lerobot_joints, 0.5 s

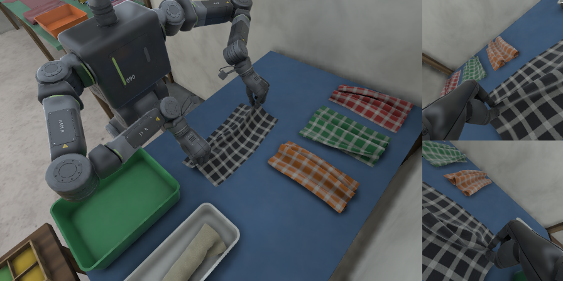R joints 81 29 -97 125 37 -91 98, 401 -49 64, 0 0 -100, 100 0 0, 0, tips 15 35 125, 17 51 125, 6 45 64, -10 42 57, -22 42 52. L joints 50 73 -63 134 38 -70 66, 395 271 64, 0 0 -100, -100 -2 0, 0, tips 15 -38 125, 16 -52 126, 6 -45 64, -10 -42 58, -22 -41 52. Torso joints 272. Base. Camera 779 -311 740, -48 39 -79, 74 66 -12
{"right_j1.pos": 81.1, "right_j2.pos": 29.4, "right_j3.pos": -96.7, "right_j4.pos": 125.3, "right_j5.pos": 37.3, "right_j6.pos": -91.1, "right_j7.pos": 98.0, "right_grip.pos": 0, "right_thumb_x.pos": 14.7, "right_thumb_y.pos": 35.4, "right_thumb_z.pos": 124.6, "right_index_x.pos": 16.8, "right_index_y.pos": 50.5, "right_index_z.pos": 125.1, "right_middle_x.pos": 6.4, "right_middle_y.pos": 44.7, "right_middle_z.pos": 64.3, "right_ring_x.pos": -10.1, "right_ring_y.pos": 42.4, "right_ring_z.pos": 57.4, "right_little_x.pos": -21.8, "right_little_y.pos": 41.5, "right_little_z.pos": 52.1, "left_j1.pos": 49.6, "left_j2.pos": 72.7, "left_j3.pos": -62.6, "left_j4.pos": 133.9, "left_j5.pos": 37.6, "left_j6.pos": -70.3, "left_j7.pos": 66.1, "left_grip.pos": 0, "left_thumb_x.pos": 15.1, "left_thumb_y.pos": -38.3, "left_thumb_z.pos": 125.3, "left_index_x.pos": 16.5, "left_index_y.pos": -52.2, "left_index_z.pos": 125.7, "left_middle_x.pos": 6.2, "left_middle_y.pos": -44.5, "left_middle_z.pos": 64.4, "left_ring_x.pos": -10.4, "left_ring_y.pos": -41.8, "left_ring_z.pos": 57.5, "left_little_x.pos": -21.6, "left_little_y.pos": -41.4, "left_little_z.pos": 52.4, "t1.pos": 272.3, "forward.pos": 0.0, "left.pos": 0.0, "turn_left.pos": 0.0}

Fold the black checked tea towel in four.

{"right_j1.pos": 87.9, "right_j2.pos": 29.4, "right_j3.pos": -90.2, "right_j4.pos": 127.9, "right_j5.pos": 47.8, "right_j6.pos": -95.7, "right_j7.pos": 96.2, "right_grip.pos": 0, "right_thumb_x.pos": 15.7, "right_thumb_y.pos": 44.3, "right_thumb_z.pos": 122.1, "right_index_x.pos": 17.9, "right_index_y.pos": 43.3, "right_index_z.pos": 122.4, "right_middle_x.pos": 6.4, "right_middle_y.pos": 44.7, "right_middle_z.pos": 64.1, "right_ring_x.pos": -10.2, "right_ring_y.pos": 42.6, "right_ring_z.pos": 57.3, "right_little_x.pos": -21.4, "right_little_y.pos": 40.8, "right_little_z.pos": 52.4, "left_j1.pos": 57.7, "left_j2.pos": 73.1, "left_j3.pos": -56.7, "left_j4.pos": 135.9, "left_j5.pos": 50.2, "left_j6.pos": -77.6, "left_j7.pos": 61.6, "left_grip.pos": 0, "left_thumb_x.pos": 15.9, "left_thumb_y.pos": -49.9, "left_thumb_z.pos": 121.7, "left_index_x.pos": 18.1, "left_index_y.pos": -42.4, "left_index_z.pos": 122.3, "left_middle_x.pos": 6.2, "left_middle_y.pos": -44.5, "left_middle_z.pos": 64.3, "left_ring_x.pos": -10.6, "left_ring_y.pos": -42.1, "left_ring_z.pos": 57.2, "left_little_x.pos": -21.2, "left_little_y.pos": -40.6, "left_little_z.pos": 52.7, "t1.pos": 271.5, "forward.pos": 0.0, "left.pos": 0.0, "turn_left.pos": 0.0}
